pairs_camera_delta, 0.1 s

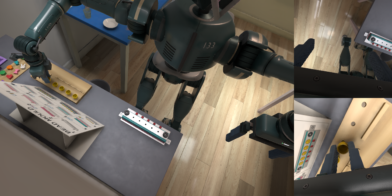R -484 -95 812, -14 49 86, -19 -87 46, 22. L 281 128 449, -12 49 86, -93 -36 7, 110. Base. Camera 773, 13 -49 -86

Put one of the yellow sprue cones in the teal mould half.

R: position x=+8 y=-18 z=-34 grip=-3 | L: position x=+0 y=+0 z=+0 | base forward=+0 left=+0 turn_left=+0.0
